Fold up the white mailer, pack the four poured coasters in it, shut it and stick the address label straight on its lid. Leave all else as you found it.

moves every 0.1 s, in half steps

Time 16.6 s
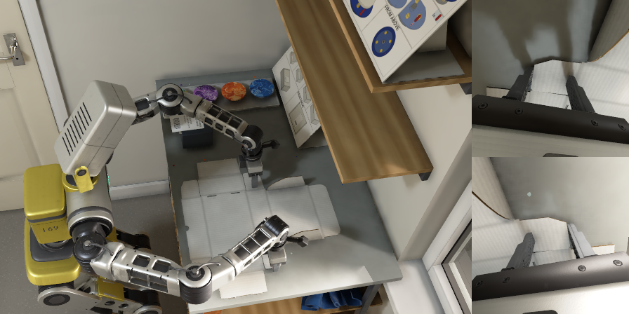C553 R551912461506600507519506402058e493850410 L536912538508600496519495402058e465846568

L505450468497500500500
R498500507 L508436450485502497500
R499502506 L510440430472504494500
R499502508 L512458416464504493500
L514476419464504493486e505508493
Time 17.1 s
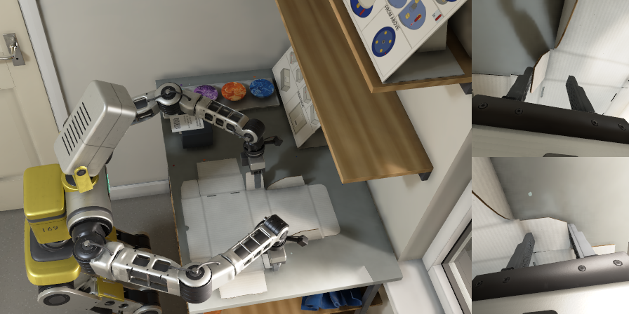C553 R551912461506600507519506402057e494850410 L538899526511598482518481403056e466843565

L513498430464502493500e504516499
L510520443467502494485e505530506
L507542458478502498500
L506552472489502499500
R498500504 L505550481496500498500
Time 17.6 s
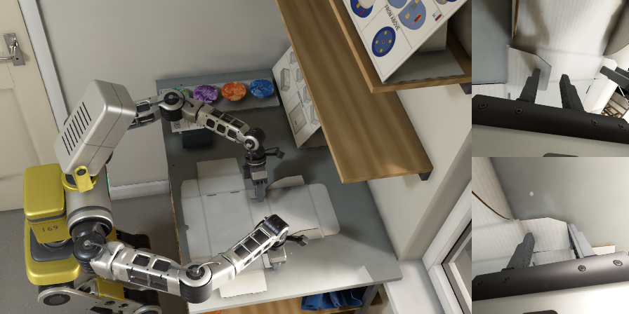C553 R551912461506600507520506402056e494849410 L540905512513591460514458410034e467850564

R498496510 L502538490
R497474515 L501520494
R496450524503500500500
R492438545514498504500
R487440564526496507500
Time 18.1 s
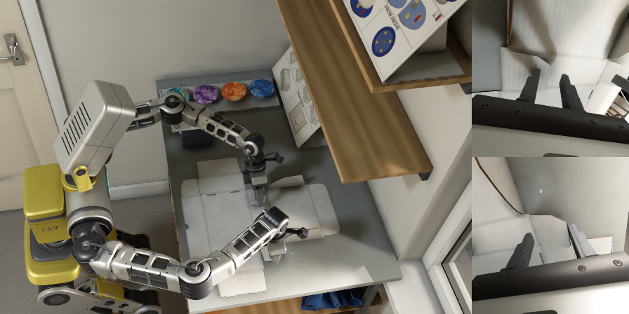C553 R550903465506599509519508402059e494846411 L541908512515591460515458410034e467852563

R484456579533496506500
R486476581535496505485
R488498568535498508500
R491522556532498508492 L499512496
R494544541524498504500
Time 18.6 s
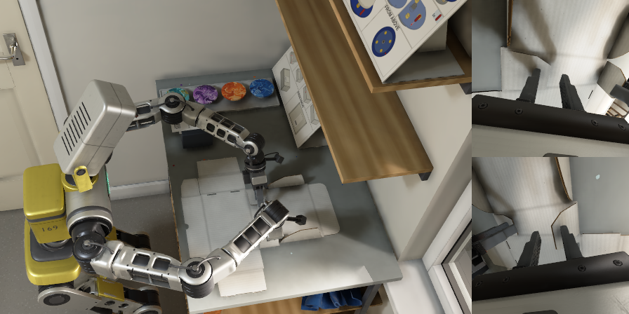C553 R546899483499593538520537409034e495850413 L541908512515591460515458410034e467852563

R495554529
R497550518
R499538511501500502500
R503522503
R501512502500500500500
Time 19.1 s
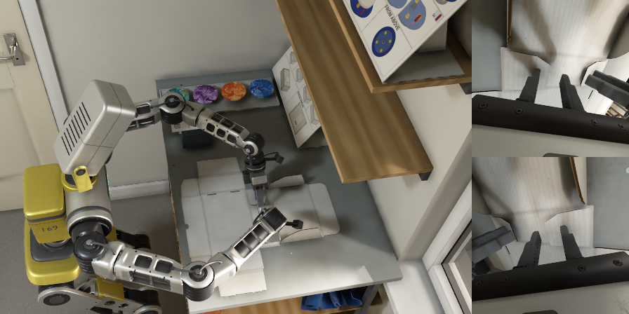C553 R545908488498590543520542412034e495856414 L541908512515591460515458410034e467852563

hold
hold
R502482496492500499516 L497486505508500504517
R504454489479502496500 L495458519519500505500
R508428465472504494500e497436513 L492432545527498504500
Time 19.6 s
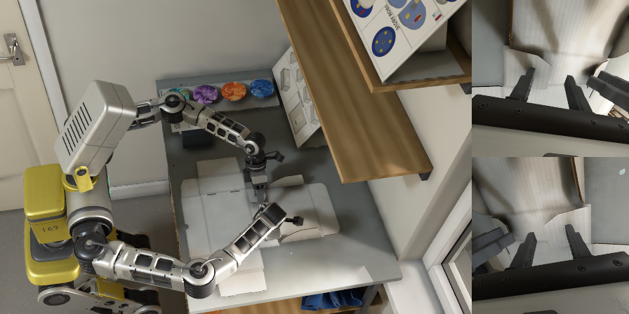C553 R545905487499593536520535409050e495852415 L540905513513593467515465408051e468848562

R506418447469502494500 L485422558528498506500
R493438418473502496500 L465438577528498506500
R476466396478502495500 L442462590524498504500e463444569
R461490385482502497500 L424486594518500503500
R452504387486500498500 L414504590513500503500
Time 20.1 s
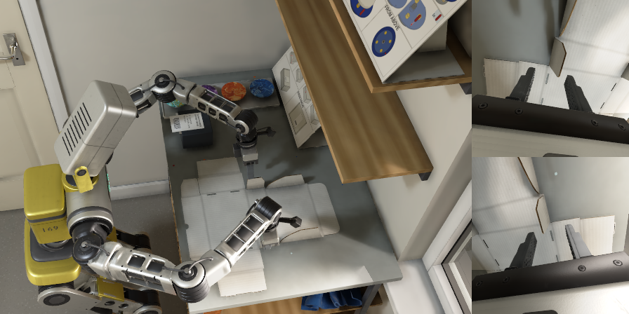C553 R542891465505599515520513403050e490841404 L529891534510599488518487403051e460835574

R448520391490500500500 L410522586511500504500
R444534396492500499506 L409532576508500504505
R445550413494500499500 L415550561505500503500
R450562432496500501500 L427564546504500502500e450514556
R460558453 L444560530e463512537
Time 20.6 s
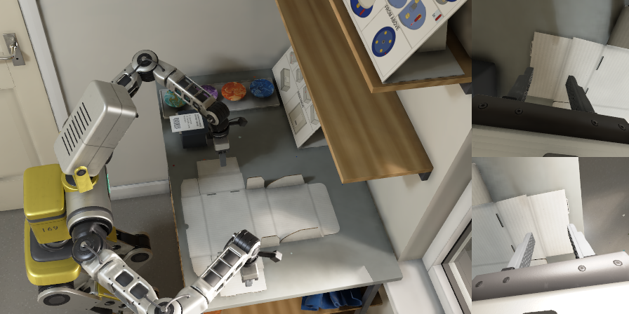C553 R528902440506600508520507402056e476846382 L506902552508600495518494402056e443835595

R471544470 L460544517
R485524484 L479524509
R496510495 L493510503
R500502500
hold
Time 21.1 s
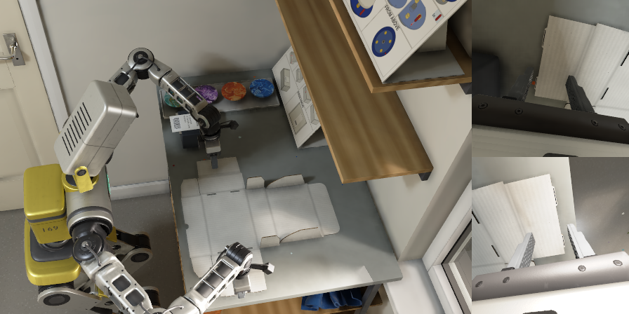C553 R524908436505600508520506402056e473849378 L501908554508600495518494402056e440837598

R500502500 L500502500
R499514506 L499514498500498500500
R499526508 L497526497
R499526508 L497528497
R499520508 L499520493
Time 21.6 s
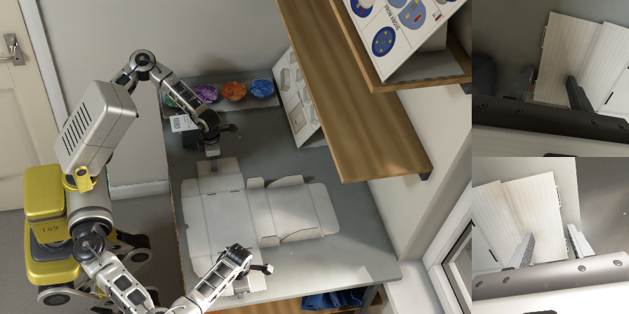C553 R524912437505600508520506402056e474850379 L501912554508600496519494402056e440838598

R497512518 L503510482
R494504528500498500500 L505504471
R493492526 L504492473
R495478519e505488506 L502478480
R496462524e503478507 L504464476
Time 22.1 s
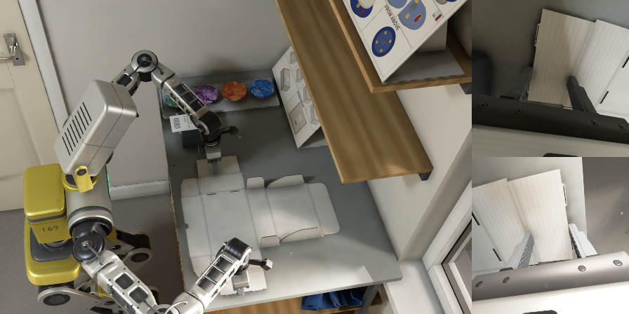C553 R523910439506600505520503402060e475849380 L501910551507600498520497402060e443837596

R495456529506498501507e505478509 L505456471
R492462535e508490509 L507460464
R492470538e509488511 L509468460494500499507
R492482538e509492511 L507480461
R494492533 L507490464
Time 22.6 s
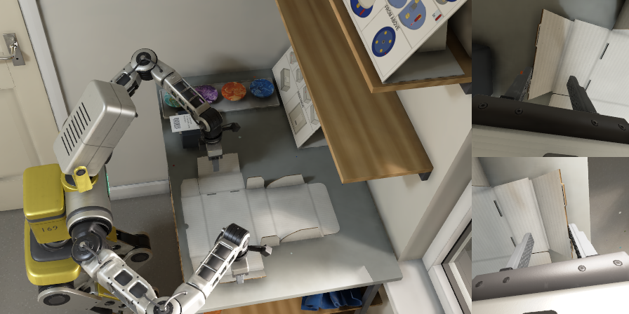C553 R522900445506600504520503402060e477844383 L502900546507600499520498402060e444832593

R494502525
L503510482492502499500
R497512513507500502500
hold
hold
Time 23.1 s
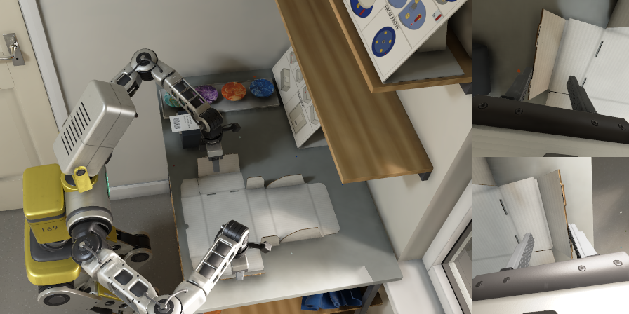C553 R522899446507600504520503402059e478844384 L502899545507600499519497402059e445832592

hold
R503510485510500502500 L498510514490500498500
R499508467513500503500 L488508533487500497500
R459506481510500502500 L457504504489500499500e461502534
R413502513 L425500458e474486516
